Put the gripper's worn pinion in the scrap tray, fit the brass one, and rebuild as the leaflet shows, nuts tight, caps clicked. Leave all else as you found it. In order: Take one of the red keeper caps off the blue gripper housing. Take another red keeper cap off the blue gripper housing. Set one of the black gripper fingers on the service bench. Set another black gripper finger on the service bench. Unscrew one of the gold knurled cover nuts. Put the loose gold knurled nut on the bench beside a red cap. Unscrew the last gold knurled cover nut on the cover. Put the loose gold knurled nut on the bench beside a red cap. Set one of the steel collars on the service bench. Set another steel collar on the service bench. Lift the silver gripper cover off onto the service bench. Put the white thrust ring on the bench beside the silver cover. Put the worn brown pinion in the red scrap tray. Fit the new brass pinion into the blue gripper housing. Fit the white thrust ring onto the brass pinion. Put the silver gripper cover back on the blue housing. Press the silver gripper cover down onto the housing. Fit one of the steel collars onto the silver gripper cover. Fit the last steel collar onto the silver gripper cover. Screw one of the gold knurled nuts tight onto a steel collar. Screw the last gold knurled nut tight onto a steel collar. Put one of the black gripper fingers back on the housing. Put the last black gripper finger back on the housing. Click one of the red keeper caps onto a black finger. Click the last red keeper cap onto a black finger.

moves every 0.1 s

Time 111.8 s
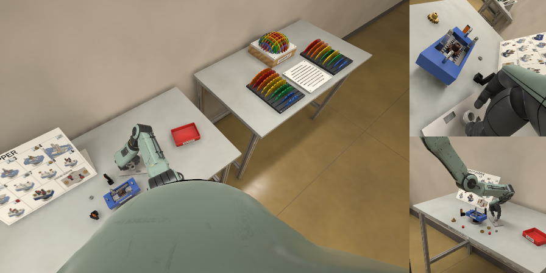C558 R403730349493599512415500448017t519531649i520581651m508553583r486548575e470645292

R500468497499499500500i500499500m500501504r500500505
R499460491499496499500i500499499r500500503
R498457483499493499500m500500503
R497465471498492499500r500500501
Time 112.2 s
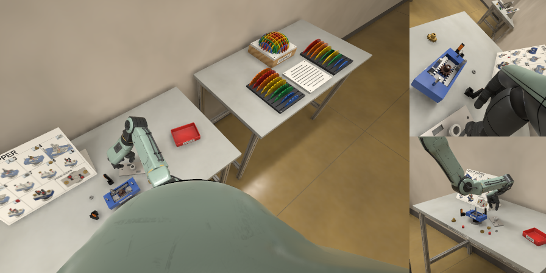C558 R403713343492599511419500442016t520532649i520580650m508553587r486548579e472648286

R496478459498491498500
R495490451498490498500m500499502
R495498449497490499500
R495507450497491499500
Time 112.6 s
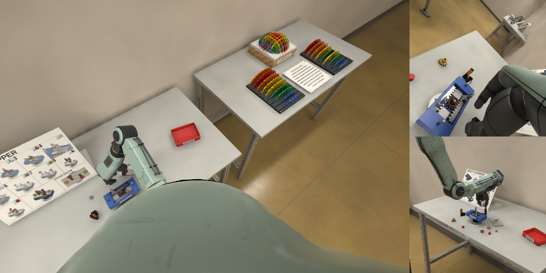C558 R401709322493599508428500431016t520532649i520581650m508552589r486548579e475654275

R496514456498493499500
R498526473
R499534491
R500529499
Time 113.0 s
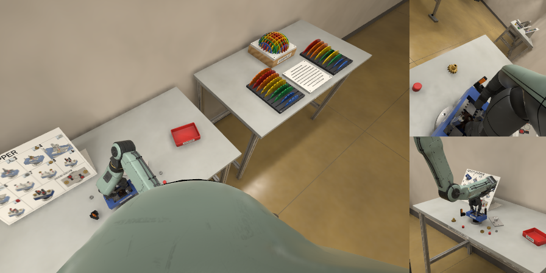C558 R400721312494600506431500428016t520532649i520581650m508552590r486548579e476656269

R500518501
R501508500
hold
R500500499
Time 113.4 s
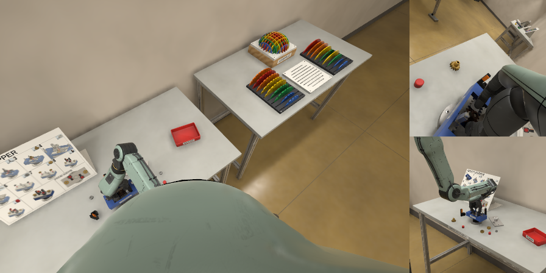C558 R400724312493600506431500428016t520532649i520581650m508552590r486548579e476656269

hold
Rt500502500
R500500501t500505500i501496500
Rt500505500
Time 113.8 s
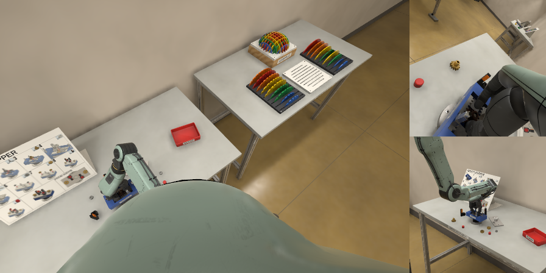C558 R400724312493600506431500428012t520535649i521579650m508552590r486548579e476656269

Rt499505500i500496500
Rt500505500i500496500
Rt500504500i500496500
Rt500500499i500496500
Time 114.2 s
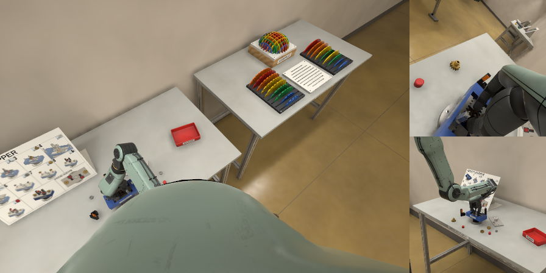C558 R400724313493600506431500428005t520539649i521574650m508552590r486548579e476656269

Rt500499499i500496500
Rt500499500i501496501
Rt500499500i501496500
Ri500499500
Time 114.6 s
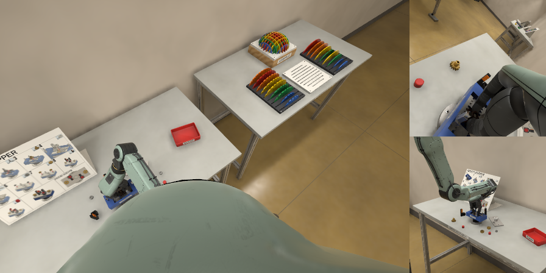C558 R400724313493600506431500428005t519537649i522570651m508552590r486548579e476656269

Rt500504499i500496498m500500499r500500499
R500499500t501508498i501493497m500500496r500500496
R500494500t501505499i501496498
R500486500i501496499m500500496r500500496
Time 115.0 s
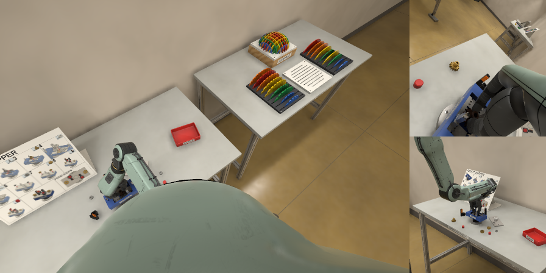C558 R400722312493600506431500428003t520538648i522569649m508552586r486549576e476656269

R500474500t500504499m500500496r500500497
R502465502t500505499m500500496r500500497
R510466512500503500500t500506499i500494499m500500496r500501497
R519474524499508499500i500494498m500500496r500501497
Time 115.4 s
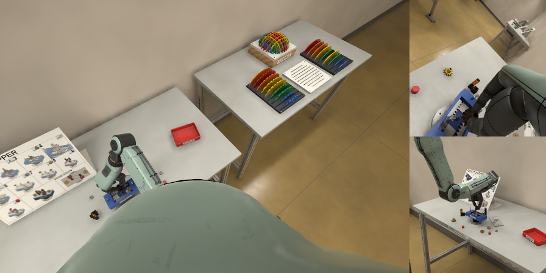C558 R403709316493600507428500430003t520539648i521569650m508552581r486549572e477656269

R526486534499512499500t500507498i501492497m500500496r500501497
R530495539500514500500m500500497r500501497
R532499541500515500500t500509498i501492498m500501497
R532499540500517499500r500501498
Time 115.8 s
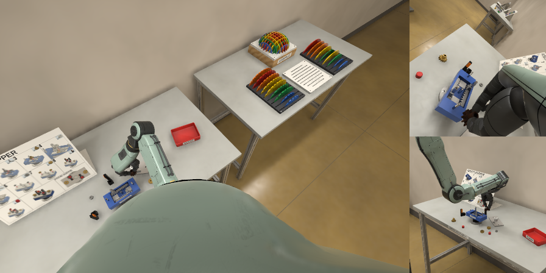C558 R416706333495600507415499448003t519539648i522569650m508553577r486550569e481656273

R530500538501518499500
R528500536501518500500
R527500535501518500500
R527500534501518499500
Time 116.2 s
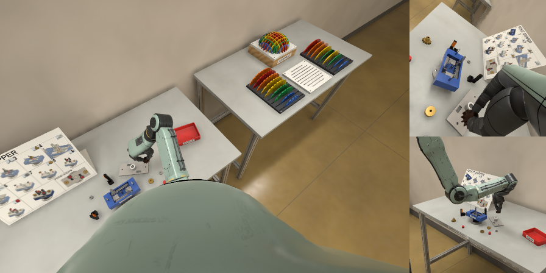C558 R429706350497600508404499474002t519540649i522569650m508553576r486551568e486655277

R526500533500518499500
R525499533500518499500
R525499532501518499500
R525500532501518500500
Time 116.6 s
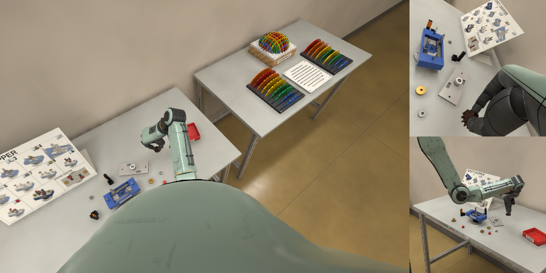C558 R439706362500600508400500497002t519540649i522569650m508553576r486551568e489654280

R525500532501518500500
R525500532501518499500
R526499533501518499500
R526499535501518500500
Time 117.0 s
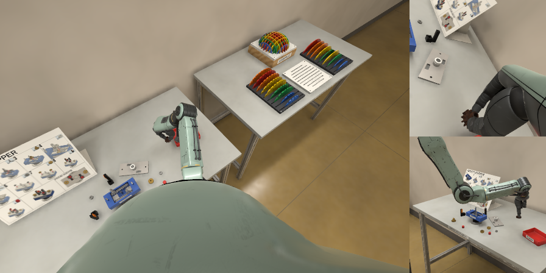C558 R452706379502600507404500528002t519540649i522569650m508553576r486551568e492652285

R527500536501518500500
R529500537501518499500
R530502538501518499500
R529506538501517499500
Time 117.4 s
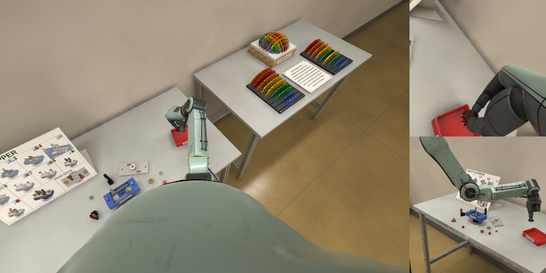C558 R465707396504600506416500554002t519540649i521569650m508553576r486551568e495648293

R525519533501515499500
R519531525501513500500
R511532514501510500500
R504525505502506499500
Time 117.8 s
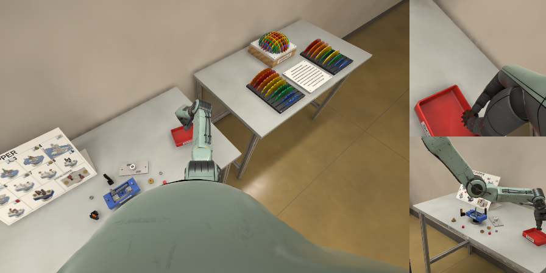C558 R472719405505600505426500568002t519540649i521569650m508553576r486551568e497643301

R500514501502503499500
hold
hold
hold
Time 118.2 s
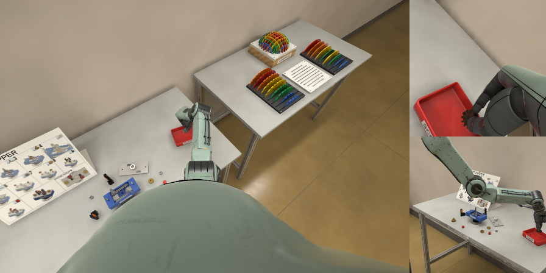C558 R472722405506600506428500569002t519540649i521569650m508553576r486551568e497643301

R496509496502500501500
R493519493503500502500
R494526492503500503500
R496527495503500503500
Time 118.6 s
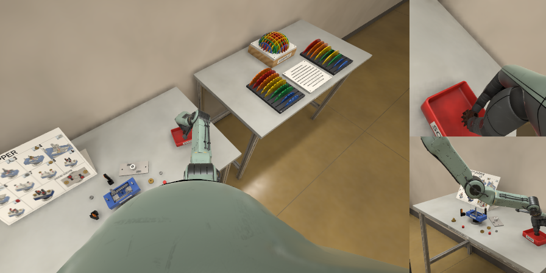C558 R470730403502599510428495569002t519540649i521569650m508553576r486551568e496644300

R498522497
R500513499
R500505500
hold
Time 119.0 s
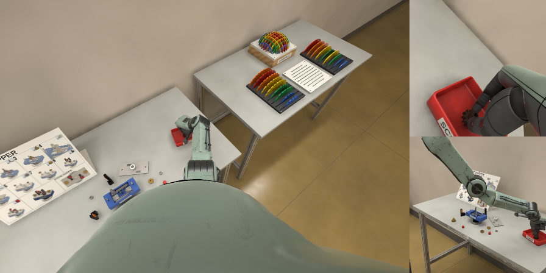C558 R469735403502599511428494569002t519540649i522569650m508553576r486551568e496643301

R500500499
hold
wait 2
Rt501504499i501496499
R500500500500499500500t500501500i500499500
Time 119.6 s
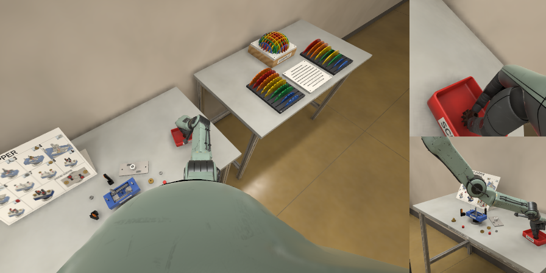C558 R469735403502599511428494569003t519540649i522569650m508553576r486551568e496643302

Rt500499500i500501500
Rt500499500
Rt500499500i500501500
Rt500499500i500501500
R499499500t500496500i499504500
R499498500
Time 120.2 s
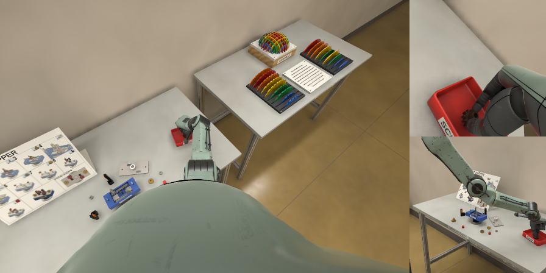C558 R469735403501599511427494568007t519537649i521572650m508553576r486551568e496643302

R500494500i499504500m500500502r500499502
R500487500t501500500i500503500r500499506
R500476499t501502500m500499508r500497508
R499466498500499500500t500502500m500499505r500498508
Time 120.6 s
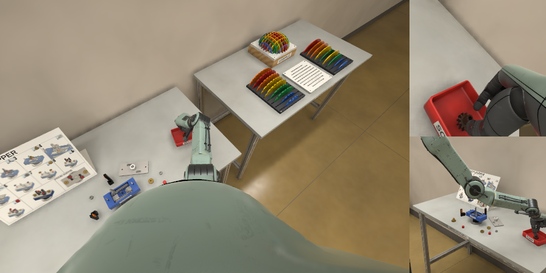C558 R469729402502599511427494568011t520535649i521576650m509553579r486549573e496645298

R496461493500496500500t500501500r500499506
R492459488500494500500m499499505
R486466478499492500500
R479475468499491500500r500500501
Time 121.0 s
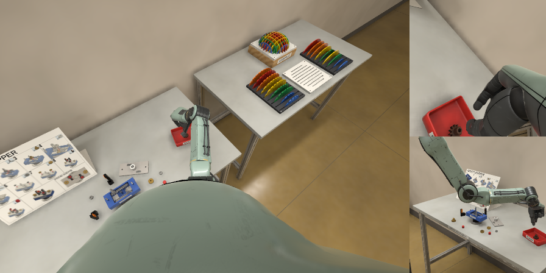C558 R466712397501599512422493562009t520536649i521577651m508551586r486548579e496650290

R475486460499490500500m500501502
R472495456499488499500m500501502
R472500455499487499500
R472501455499487500500
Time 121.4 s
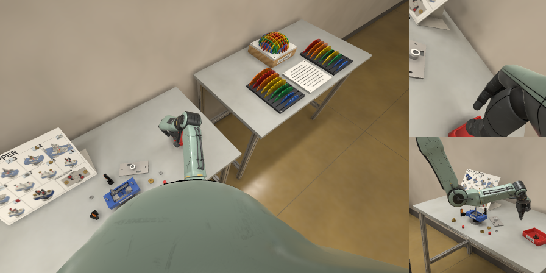C558 R454708378500599512412495548009t520536649i521577651m508552589r486548580e494656276

R472501455499486500500
R471501455499485500500
R471501456499485500500
R472501455499485500500
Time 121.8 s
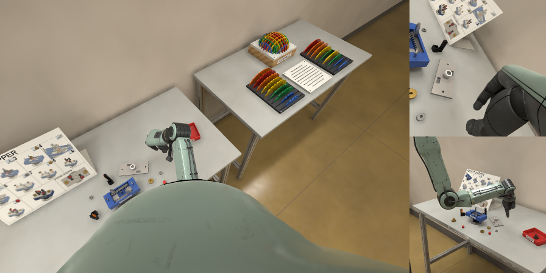C558 R442709358499599512404496528009t520536649i521577651m508552589r486548580e493659264

R472501455499485499500
R471501455499484499500
R471501455499484500500
R472501456499484500500
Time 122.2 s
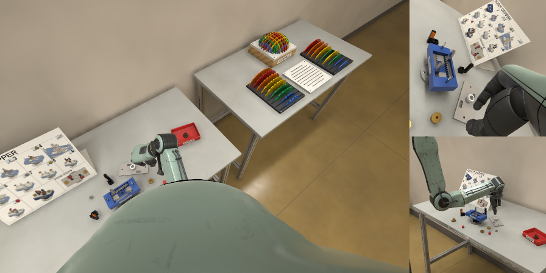C558 R430709338498599511400497505009t520536649i521577651m508552589r486548580e493661256

R472501455498484500500
R471500455498484500500
R472500455499485500500
R472500456499485500500
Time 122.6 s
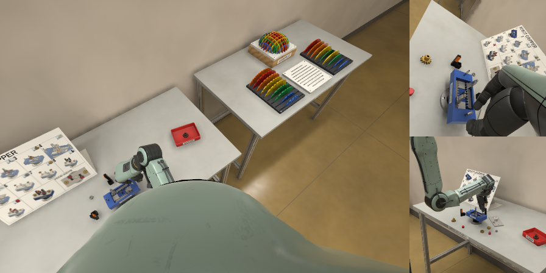C558 R418709318497599510402499482009t520536649i521577651m508552589r486548580e493662250

R472501455499485500500
R471501455499486500500
R471500456499487500500
R471500456499488500500
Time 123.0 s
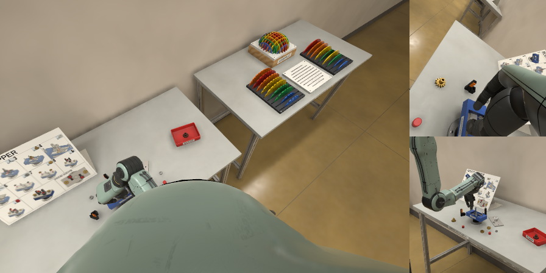C558 R406709299496600509408500461009t520536649i521577651m508552589r486548580e493662248

R472502455499488500500
R472504456499489501500
R475515461499490501500
R480528469499491500500
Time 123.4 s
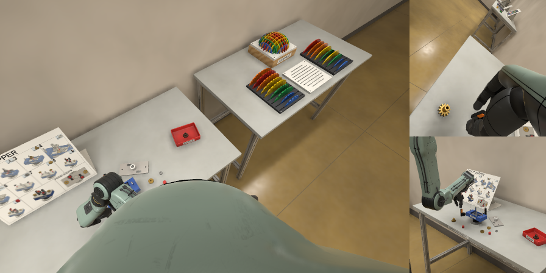C558 R394712280496600509415501447009t520536649i521577651m508552589r486548580e490662247

R487532480499493500500
R494529491499495501500
R498519497
hold
